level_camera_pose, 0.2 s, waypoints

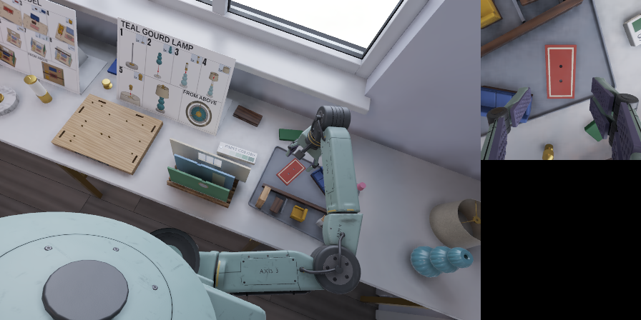R 308 796 395, -1 100 0, -68 -1 74, 72. Base. Camera 911, 11 90 43, 99 -12 0
R577699349499600500432499574072 B500500500

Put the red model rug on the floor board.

R578710349499600501432499574072
